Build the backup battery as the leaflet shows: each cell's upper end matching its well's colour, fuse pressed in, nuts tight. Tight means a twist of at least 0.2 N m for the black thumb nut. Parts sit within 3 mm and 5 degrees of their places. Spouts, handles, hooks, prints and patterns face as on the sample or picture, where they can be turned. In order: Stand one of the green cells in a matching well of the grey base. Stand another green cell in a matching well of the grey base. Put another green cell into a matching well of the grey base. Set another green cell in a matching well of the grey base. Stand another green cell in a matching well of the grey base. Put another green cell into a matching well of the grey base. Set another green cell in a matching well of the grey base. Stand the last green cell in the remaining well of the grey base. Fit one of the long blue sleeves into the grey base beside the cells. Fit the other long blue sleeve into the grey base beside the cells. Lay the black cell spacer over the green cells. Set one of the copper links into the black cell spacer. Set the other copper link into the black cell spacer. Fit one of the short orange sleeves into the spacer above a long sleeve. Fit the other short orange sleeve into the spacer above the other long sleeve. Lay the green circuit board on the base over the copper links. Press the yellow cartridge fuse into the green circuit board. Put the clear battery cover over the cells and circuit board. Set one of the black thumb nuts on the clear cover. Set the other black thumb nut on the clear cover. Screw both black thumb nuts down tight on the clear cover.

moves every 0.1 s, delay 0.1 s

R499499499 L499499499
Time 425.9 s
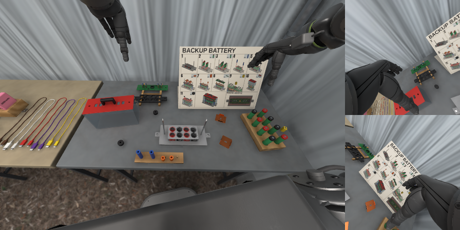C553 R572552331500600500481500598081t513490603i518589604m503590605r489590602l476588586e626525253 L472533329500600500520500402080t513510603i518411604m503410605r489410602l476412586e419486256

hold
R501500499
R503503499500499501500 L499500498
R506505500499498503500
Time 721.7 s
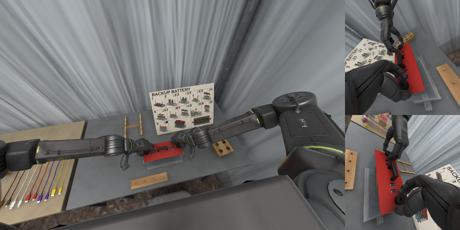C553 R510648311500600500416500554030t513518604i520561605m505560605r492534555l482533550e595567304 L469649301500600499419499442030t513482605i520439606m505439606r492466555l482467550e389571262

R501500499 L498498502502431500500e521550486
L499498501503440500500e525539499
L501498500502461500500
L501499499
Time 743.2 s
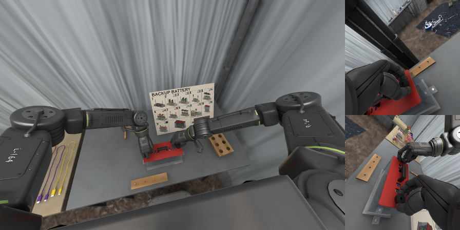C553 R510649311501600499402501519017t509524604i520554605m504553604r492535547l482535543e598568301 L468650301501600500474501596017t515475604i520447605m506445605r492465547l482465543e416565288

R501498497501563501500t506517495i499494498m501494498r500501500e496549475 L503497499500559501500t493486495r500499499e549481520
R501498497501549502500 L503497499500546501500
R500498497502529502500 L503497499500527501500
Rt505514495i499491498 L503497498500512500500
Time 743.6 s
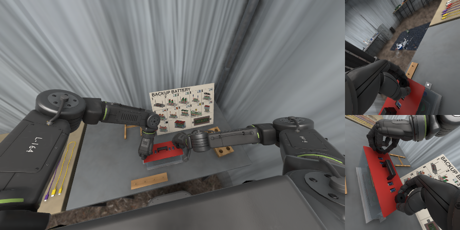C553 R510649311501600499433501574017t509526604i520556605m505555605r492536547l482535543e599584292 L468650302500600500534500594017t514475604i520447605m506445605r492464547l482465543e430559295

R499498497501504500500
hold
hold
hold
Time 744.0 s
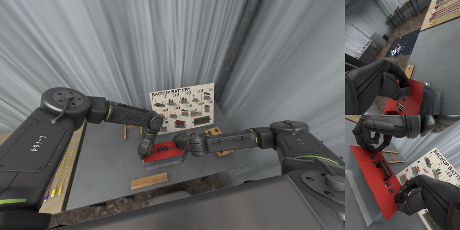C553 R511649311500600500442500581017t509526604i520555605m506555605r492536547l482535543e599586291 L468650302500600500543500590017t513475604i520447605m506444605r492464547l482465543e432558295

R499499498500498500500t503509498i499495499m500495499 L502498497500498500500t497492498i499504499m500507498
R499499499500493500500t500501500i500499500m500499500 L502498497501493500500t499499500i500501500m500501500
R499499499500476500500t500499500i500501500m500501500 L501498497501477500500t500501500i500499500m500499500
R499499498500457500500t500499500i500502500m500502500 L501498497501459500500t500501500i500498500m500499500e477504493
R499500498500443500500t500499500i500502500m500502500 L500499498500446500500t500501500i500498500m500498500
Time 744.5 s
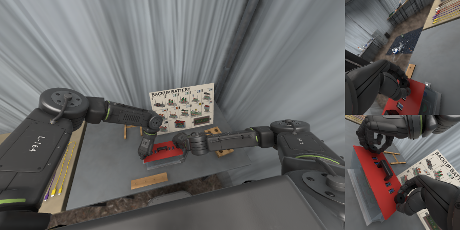C553 R510649311500600500434500576019t509524604i521556605m505555605r492536547l482535543e599585292 L468649302500600501535499594020t513477604i520446605m506443606r492464547l482465543e430558295

R499499498500440501500t500498500i500502500m500502500e490446535 L500499499500442499500t500501500i500498500m500497500e463504485
R499498500500449501500t500497500i500503500m500502500 L499500499500450499500t500502500i500498500
R499497501500462501500i500502500m500501499 L498499499500461499500t500502499
R500497501500470501500 L498499498500470499500
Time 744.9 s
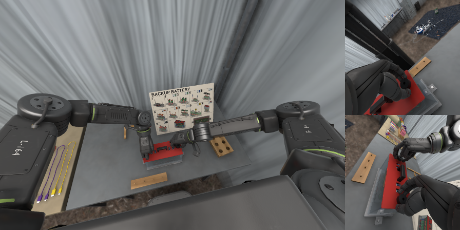C553 R510650310501600500402501521025t509522604i521560605m505559605r492536547l482535543e597570301 L468649302500600501475499597025t512479604i521443605m506440606r492464547l482465543e419559291

R501498500500474500500i500499500m500500499e461452531 L499499498500475500500t500501500i500499500r500500503l500500502
R501499503501475499500m500499500e469468522 L500499499500475500500i499498500r500501503l500501502e481506488
R501500503502468498500t500500499 L500500499500468499500t500501501r500502506l501502505
R499499500501457499500t501499500m500500501r500500501l500499502 L500500499500458499500r500500504l500501503
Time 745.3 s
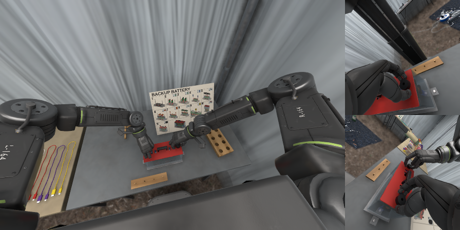C553 R510649311500600500401500488027t509520604i521560605m505560604r492536547l482535543e587555311 L468649302499600501445499584027t512481604i520441605m506440606r492465549l482465544e412560287

R499498497499446500500t502498501i500501500r500499503l500499503 L500500498500448499500r500500503e467496477
R499497496498439501500t503498501l501498503 L500499498500443499500r500500502l500500501
R499498497498440502500i499500500m500501500r500498505l501499504 L499499499500444499500l500500501e470496475
R499498498499447501500r500499504l500500503 L499499499500450499500r500500502l500500501e475500477
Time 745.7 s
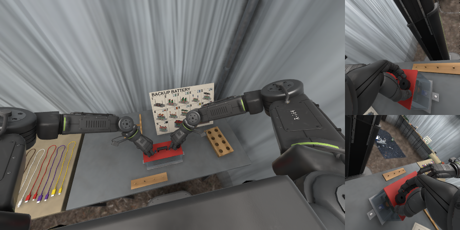C553 R510649311502600501422502437029t511519604i521560605m505560605r492535549l482534545e584563311 L468649302499600501410499543029t512481605i520440605m506440606r492466553l482467547e402560281

R499499499499454501500 L500499499501456499500l500500501e485493487
R499499498500459500500r500500502l500500501 L501499499501461499500r500500501l500500501e493489495
R500500498500463500500l501499502e466497510 L503498497500465498500e489503487
R501500499500466499500r500500502 L504497496499468498500l501500501
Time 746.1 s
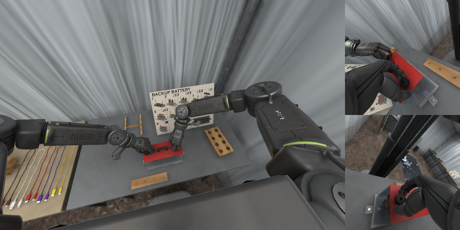C553 R510649311500600500468500405029t512518605i520560605m505560605r492534554l482533548e574566314 L468650302498600501400498490029t512482605i520440605m506440606r492466555l482467549e396557275

R501499499500468499500l500500501 L502498497500469499500
R500499499501465499500e466492507 L500499499501465500500
R500499499501455500500e456485508 L499500501501456500500
R500500499500445500500e445477507 L498500502501446500500
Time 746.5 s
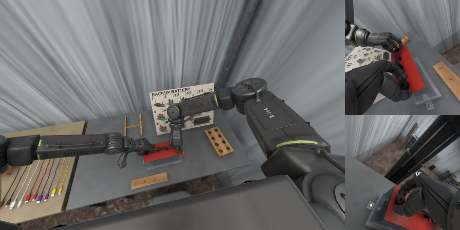C553 R510649311500600500507500400029t512518605i520560605m505560605r492534555l482533550e564564317 L469649301500600499410500455029t512482605i520440605m506440606r492466555l482467549e390568265

R500499500500439500500e443478504 L498499502502439500500
R501499500500444499500 L498498502502444500500
R501499500500462499500 L499498501502462500500
hold
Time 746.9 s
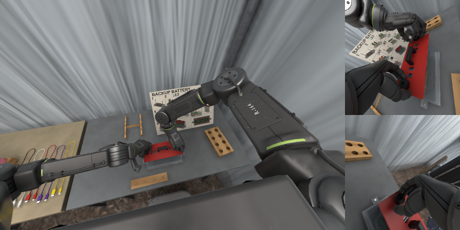C553 R510649311500600500566500425029t512518605i520560605m505560605r492534555l482533550e548557319 L469649302500600499453499412029t512482605i520440605m506440606r492466555l482467550e391585253

L502500499501493500500
hold
hold
hold
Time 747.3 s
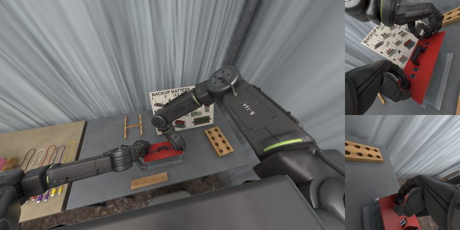C553 R510649311500600500578500437029t512518605i520560605m505560605r492534555l482533550e544557318 L468649302500600501469501405029t512482605i520440605m506440606r492466555l482467550e392588252

R501499498500502500500t501502500i500498500m500499500 L502500499500502500500t500498500i500501500m499503499
R502500497500507500500t501505500i500495500m500495500 L502500500499507500500t500494500i500504500m499506499
R502500497500524500500t500505500i500495500e513503501 L502500500499524501500i500504500
R502500498500543500500t500502500i500496500m500495500 L502500500499542501500i500505500
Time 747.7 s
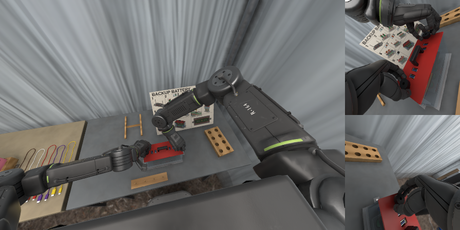C553 R510649311500600500574500433024t513521605i520557606m505558605r492534555l482533550e545557318 L469649302500600500464500407023t512478605i520442605m505443605r492466555l482467550e392588252

R502500499500557500500t500504499i500499499m500500499e537506501 L502500500500555500500t501497499i500501500m500501500e490454526
R502500499500561500500t502511497i500496498m500498498r500500498l500500499 L502499500500559499500t501490497i500503499m500504498r500500498l500500499
R502499500500555501500t503517495i499493498m500495498l501500498 L501497500500552498500t501483495i499506498m500507497l500500498
R502499499500547501500t503518494i499493498r500500497 L500497501500544498500t500483494m500508497r500500497
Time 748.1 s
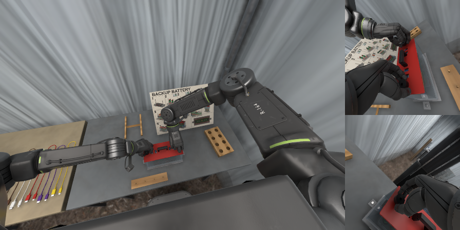C553 R510649311501600500523500403020t511522604i520554605m505555604r492534554l482533549e555558319 L470650301499600499417499444019t514477604i520445605m505444605r492466554l482467549e389576259

R502499498500541501500t504517495i499492498m500495499l501500498 L499497502501537499500t500482494i499505498m500509497l500500498e521448545
R503499498499541500500i499491497r500500498l500500498e536506493 L499497503502537501500r500500498l500500498e517477527
R502499498499546500500t505517495m499495498r500500498l500500498 L500497503502542501500t499483495r500500498
R502499498500552500500t506517495i498492498r500500498l500500498 L502497502501549500500t497484495i499507498r500500498l501499498
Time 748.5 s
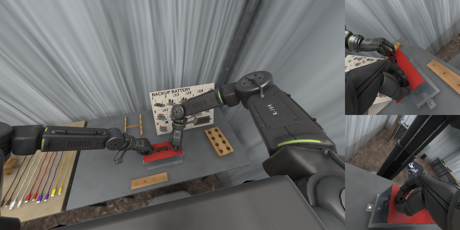C553 R510649311500600500474500404017t509524604i520553604m505553604r492534552l482533547e567560317 L468650301499600500401499486017t516475604i519445605m505445605r492466552l482467546e394560272

R502499498500558500500t508517495r500500498 L502497501499556498500t495485495i499508498r500500498
R502499498500560501500 L503497501499559498500
R502499498499557501500r499500498l500501498e537496485 L503497501499555498500t494485495r500500498l500500498e529511523
R502499498500551501500e527494489 L503497500499549499500
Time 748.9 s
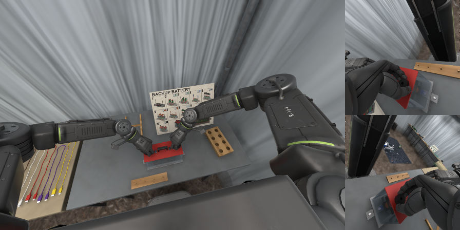C553 R510649311501600501421501439017t509524604i519554605m504553604r492534550l482533545e581559313 L469650302499600500411499546017t516475604i520445605m505444605r492466550l483466545e399567275

R502499498500545501500 L503497500500543500500
R501498496500537502500t507516495i499490497r500501499l500501499e500481502 L503497500500536500500r499499499l500499499e527496521
R500498494499529502500e512501494 L503497500500530500500
R500498494498525502500e527526482 L504497500500525500500
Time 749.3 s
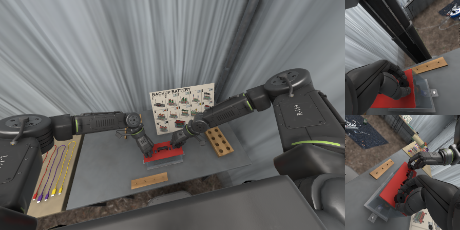C553 R511649312502600501401502485017t511524604i520555605m504553604r491534548l482534543e586554312 L469650302500600500442500582017t514475604i520446605m505444605r492465548l482465543e408568282

R501499495499524501500e532538475 L504497500500523500500
R502498496500524501500 L504497499500523500500t495484494r500499499e523493515
R501499496501531500500t508517495i499492497r500501499 L504497499500530500500e529488518
R501499496501543500500 L504497499501542500500e541481524
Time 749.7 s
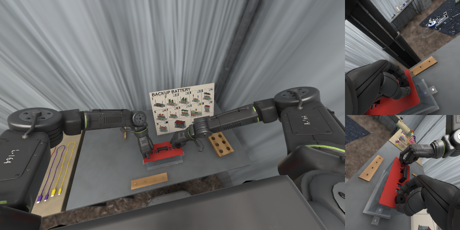C553 R510649310501600499401501512017t509524604i520553605m504553604r492535548l482535543e595564305 L468650301500600500466500594018t514475604i520445605m505444605r491465547l482465543e414566286

R502499497501556500500 L504497499501553500500e547481524
R502498497501563500500t510517495r500501500 L503497499500559500500e547484520
R501498497502555501500 L503497499500551501500
R500498497502536502500t509515496i498489497m500493498 L503497498500533501500
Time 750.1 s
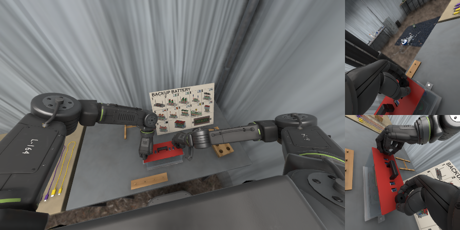C553 R510649310502600499425502566017t510525604i520555605m504554604r492536547l482535543e600580294 L468650302501600500523500597018t514475604i520445605m505444605r491464547l482465543e426561293

hold
L503497498500506500500
R499498497500501500500t505515495
Lt495485495m500511496
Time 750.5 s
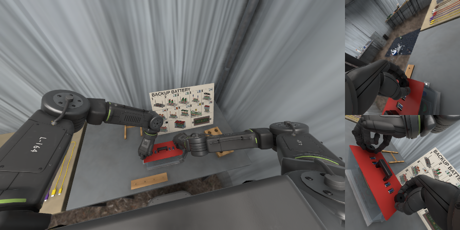C553 R511650311500600500442500581017t513525604i519556605m504553604r492536547l482535543e598587291 L468650302500600500543500590018t513475604i520445605m505444605r491464547l482465543e431560295

Rt504514496
hold
Rt503510497i499491498m501496498 L503497497t497489497i500505499m500509497
R499499497500498500500t501503499i500497499m500499499 L502497497500498500500t499496499i500502500m500503499
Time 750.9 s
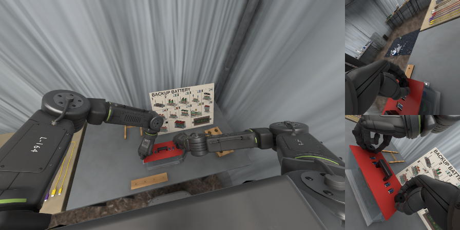C553 R511649311500600500442500581017t512525604i519555605m504553604r492536547l482535543e598587291 L468650302500600500543500590018t512475604i520445605m505444606r491464547l482465543e432560295

R499499498501493500500t500499500i500501500m500501500 L501497496501493500500t500501500i500499500m500499500
R499499498501476500500i500501500 L501498496501477500500t500501500i499499500
R499499498500457500500t501498500i500502500m500502500e507468516 L500499497501459500500t499501500i499498500m500498500e476505492
R499500497499443500500t501498500i500502500m500502500 L499500498500446500500t499501500i500498500m500497500
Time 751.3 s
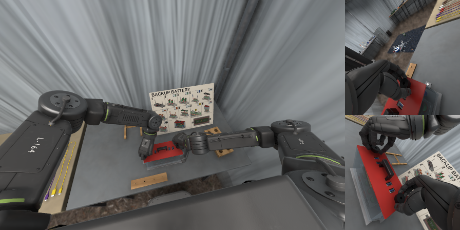C553 R510650311501600500430500571021t512523604i520558606m504555605r492536547l482535543e598585292 L468650302500600501529499596022t513478605i520444605m506443606r491464547l482465543e429560295

R498499498499439500500t500496500i500503500m500503500 L498499499500442499500t499502500i500497500m500496500e462504485
R499498500500450501500t500497500m500502500 L498499499500451499500t500502499
R499497501501462502500i500501500 L498499499500462499500i500500499
R500497501500471501500t500498500r500500501l500500501 L499499498500471499500t500502500i500500499m499500500r500502502l500501501
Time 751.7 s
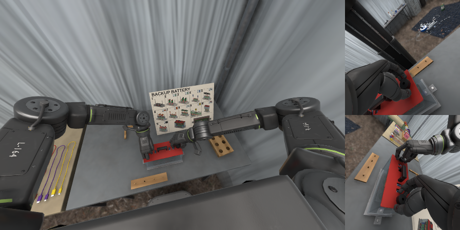C553 R510650310501600500401501515028t512520604i520561606m504559605r492536547l482535543e598570301 L468649302500600501470499595027t512480604i520441605m506439606r491464547l482465543e418561290

R500498500500475500500m501500500r500500503l501498502 L500499499500475499500i500499500r500502505l500502504e483500491
R501499502501477499500m501501500r500499503l500498504e463459526 L500499499500477500500r500502505l500501503
R501500503501471499500r500498505l500499503 L500500499500471500500i500499501m500501499r500500503l500500504
R500500501501459499500e496520499 L499500499500460500500r500500502l500501503
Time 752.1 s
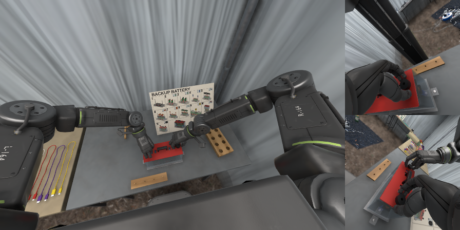C553 R510649311500600501401501485030t512518604i520561606m505560605r492535550l482533546e587555311 L468649302500600501443499582029t512481604i520440605m505439606r492467552l482466546e412561287

R499498497499447500500r500500503l500500501 L500499498500450499500r500500502l501501503
R499497496498440501500r500500502l500500501e480526504 L500499498500443499500l501501502
R499497497498440502500r500500502l500500501e469518509 L499499498500443499500r500500502e467500473
R498498497498445501500l500500501 L499499499501448499500l500500501e473500476
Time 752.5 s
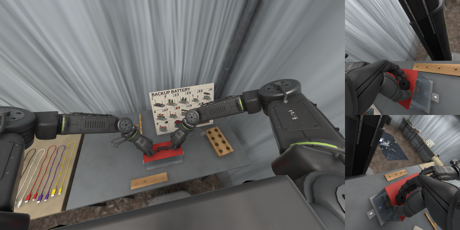C553 R510650311501600501426502433030t512518604i520561606m505560605r492534554l482533548e584562311 L468650302499600500408499538029t512482605i520440605m505440605r492467554l482467549e402559281

R498499498499451501500l500500501 L500499500501453499500
R499499498500458500500l501500502 L501499500501460499500e501474505
R501499499500467500500 L503498497500469498500
R502499499500474500500e474496507 L504497496499476497500
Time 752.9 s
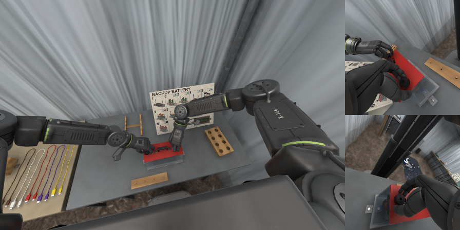C553 R510649311500600500472500404030t512518604i520561606m505560605r492534555l482533549e574565315 L468650302498600501401498486029t512482605i520440605m505440605r492467555l482467550e398555277

R501500499500479500500 L503497496499480498500
R500500499501480499500 L500499498500481499500
R499500499501481499500 L498500499501481500500
R500499499501480499500 L499500500501481500500
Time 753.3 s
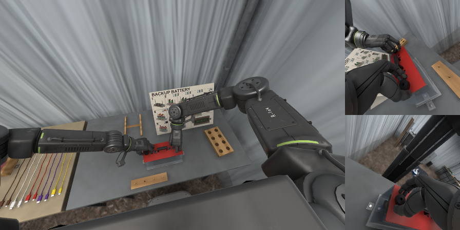C553 R510649311500600500498500400030t512518604i520561606m505560605r492534555l482533550e566564316 L469649301500600500407500464029t512482605i520440605m505440605r492467555l482467550e392561271

R501499499500471500500e474495504 L500500500501471501500
R501500499500456500500e457486506 L501500500500458500500
R500500499500444500500e452483504 L500499500501446500500
R500499499500439500500 L498499500502440500500
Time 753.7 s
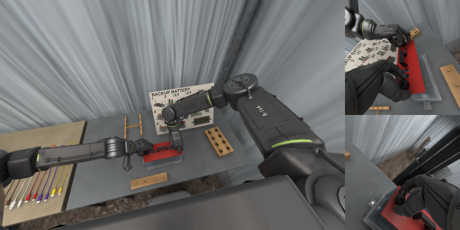C553 R510649311500600500535500406030t512518604i520561606m505560605r492534555l482533550e558562318 L469650301500600499425499433029t512482605i520440605m505440605r492467555l482467550e388573260

R500498499500451499500e465490500 L498498500502451500500
R501499499500471499500 L500498500502470499500
hold
hold
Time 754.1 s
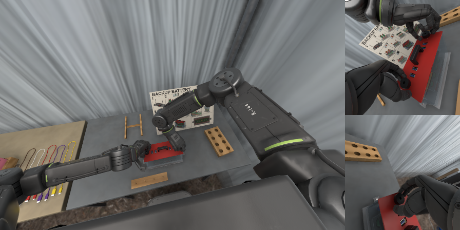C553 R510649311500600500576500436030t512518604i520561606m505560605r492534555l482533550e546558319 L468649302500600500467500406029t512482605i520440605m505440605r492467555l482467550e392587253

L502500500500499501500
hold
hold
L501499498500500500500
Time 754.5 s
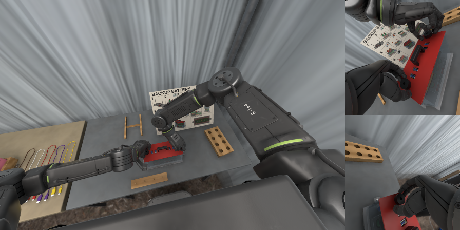C553 R510649311501600500577500437030t512518604i520561606m505560605r492534555l482533550e545558318 L468649302500600500469500405029t512482605i520440605m505440605r492467555l482467550e392588252

Rt500504500i500495499m500497500 L501499499t501496500i500504500m500503500
R501500499500502500500t500505500i500494499m500496500 L502500500500502500500t501495500i500505500m500504500
R502500498500510500500i500494500 L503500500500510500500t500495500i500506500m500504500
R502500498500528500500t500499500m500496500 L503500500499528500500t500498500i500501500
R502500498500546501500t501505499i500499500m500499500e530506500 L502500499499545500500t501495498i500502499
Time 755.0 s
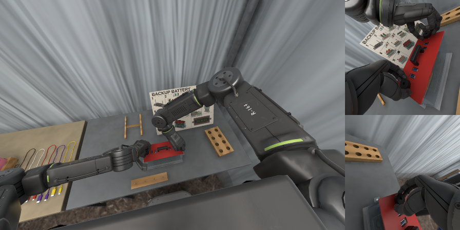C553 R510649311501600500575500434023t512521605i520556605m505557605r492534555l482533550e546558318 L469649302500600500466500406022t512479605i520444606m505443605r492467555l482467550e392588253

R502500499500558501500t502513497i499497499m500497499r500500498l500500498 L501500499499556500500t501490497i499504499m500502499r500500498l500500498
R501500500500561500500t502517495i499495498m500496498e541504498 L501499500500558499500t501485496i499507498m500505498l501500498
R502500500499555500500t503518495i499494498m500495498r500500497 L501498500501552498500t500484495i499508498m500507497r500500497
R503499499499548500500l500500498 L500497501501545499500i499507498l501499498e517443550
